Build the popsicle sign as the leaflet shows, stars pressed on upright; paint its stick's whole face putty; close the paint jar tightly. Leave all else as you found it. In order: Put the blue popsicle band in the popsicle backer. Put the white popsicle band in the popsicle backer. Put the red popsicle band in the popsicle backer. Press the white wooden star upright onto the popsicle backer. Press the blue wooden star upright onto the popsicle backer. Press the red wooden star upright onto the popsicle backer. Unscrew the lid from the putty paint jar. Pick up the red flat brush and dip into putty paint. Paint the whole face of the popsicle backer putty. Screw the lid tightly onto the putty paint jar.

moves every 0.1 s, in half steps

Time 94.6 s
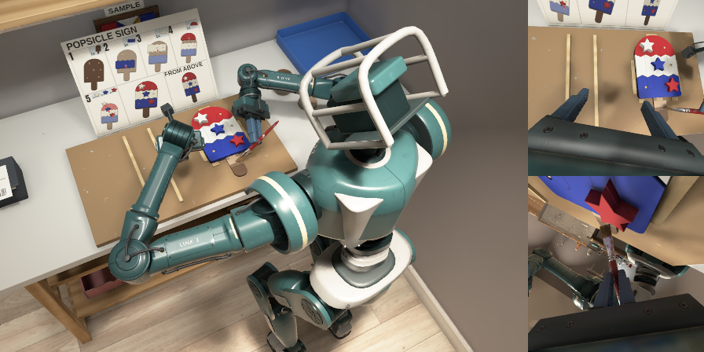C555 R509764461513531406569565531011e575749500 L457755446490587549598501520093e444727349

R473504487
R475504489
R473504487
R477504489
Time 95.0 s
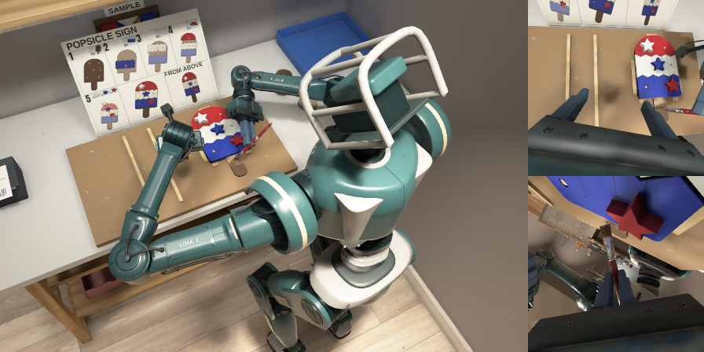C555 R504764459513531406569565531011e570748497 L457755446490587549598501520093e444727349

R493504496
R510504504
R520504509
R525504511
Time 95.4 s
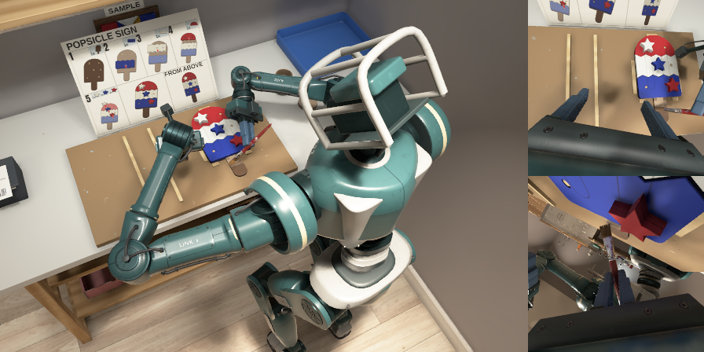C555 R505764459512531406569566531011e572749498 L457755446490587549598500520093e444727349

R525502511
R524502513
R523502511
R520504509
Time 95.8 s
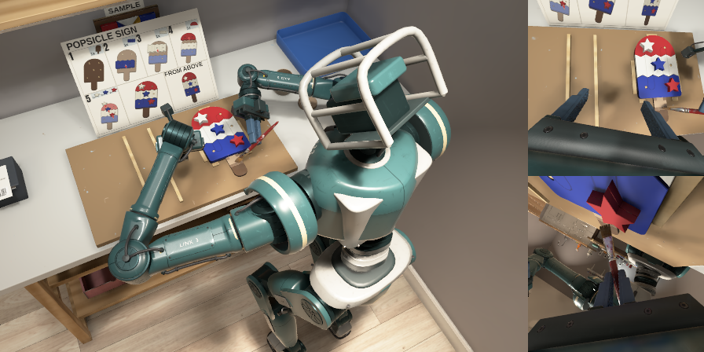C555 R510764461512531406569566531011e577750500 L457755446490587549598500520093e444727349

R506502503
R489502494
R479502490
R475504489
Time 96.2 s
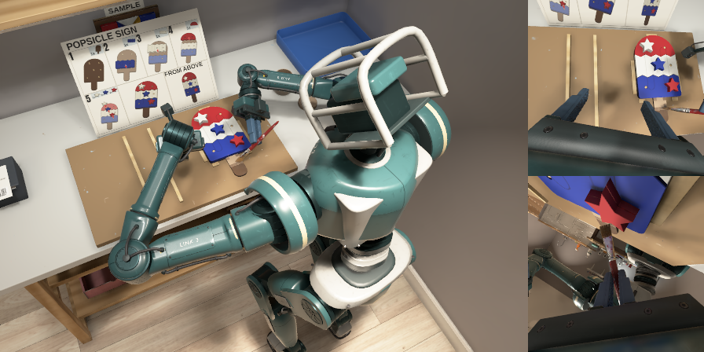C555 R509764461513531406569565531011e575749500 L457755446490587549598501520093e444727349

R473504487
R475504489
R476504487
R477504489
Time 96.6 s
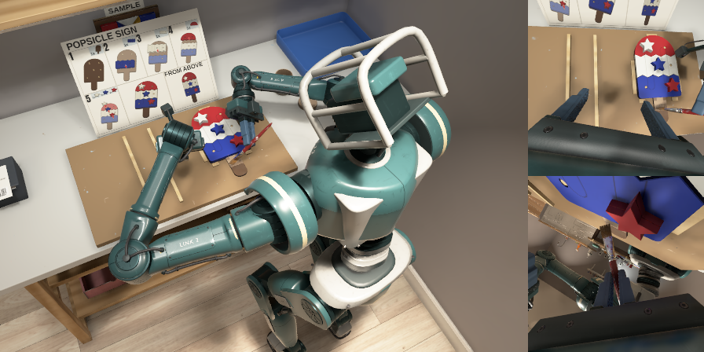C555 R504764459513531406569565531011e570748497 L457755446489587549598501520093e444727349

R493504496
R510504504
R520504509
R523502511
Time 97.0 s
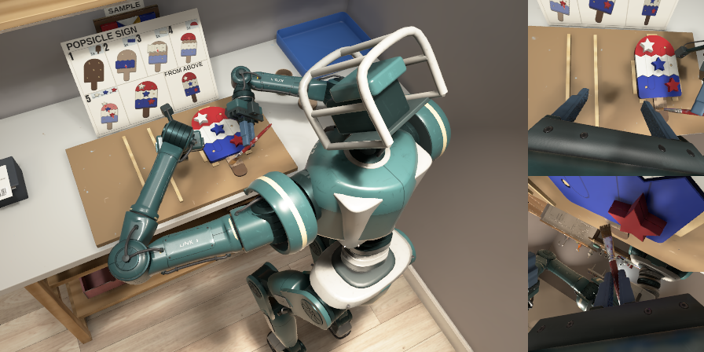C555 R505764459512531406569566531011e572749498 L457755446490587549598500520093e444727349

R524502513
R524502513
R521502510
R520502509
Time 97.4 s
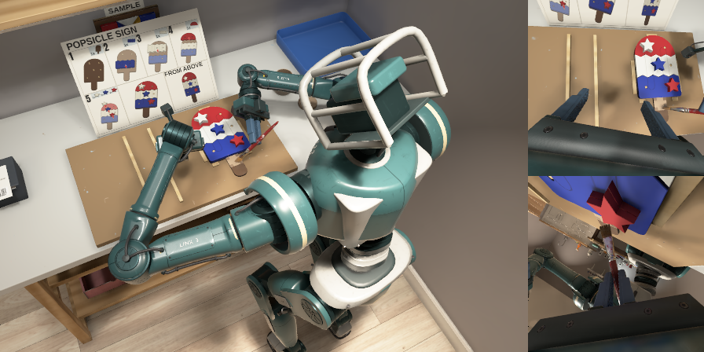C555 R509764461512531406569566531011e576749500 L457755446490587549598500520093e444727349

hold
R506502503
hold
hold
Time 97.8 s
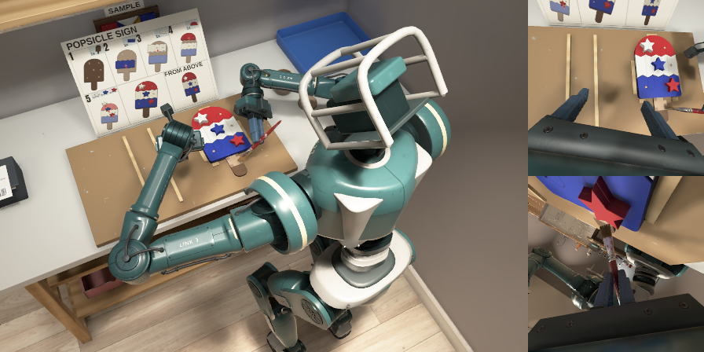C555 R511764462513532406569566531011e578750501 L457755446490587549598500520093e444727349

hold
hold
hold
hold
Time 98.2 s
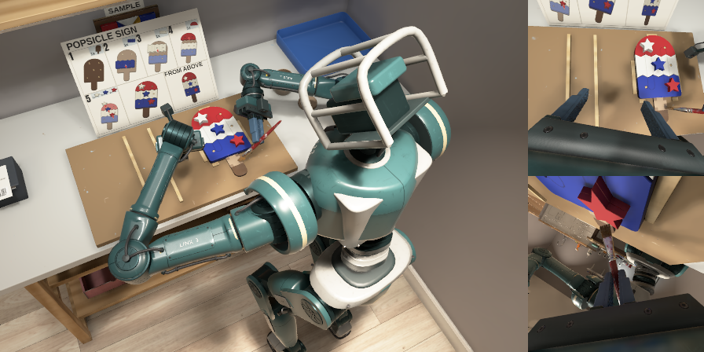C555 R511764462513532406569566531011e578750501 L457755446490587549598501520093e444727349

R493502496
R484502490
R477504489
R476504487
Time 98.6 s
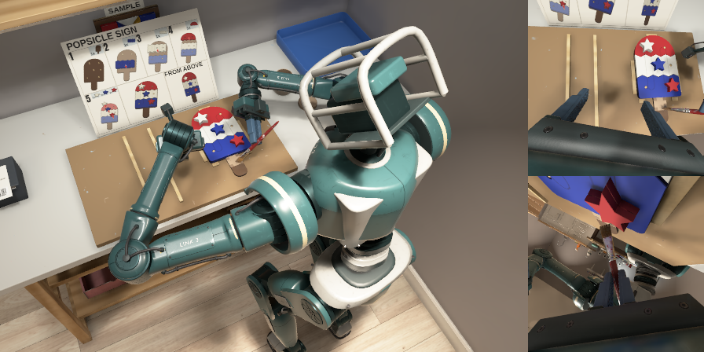C555 R509764461513531406569565531011e575749500 L457755446490587549598501520093e444727349

R475504486
R473504487
R473504487
R477504489
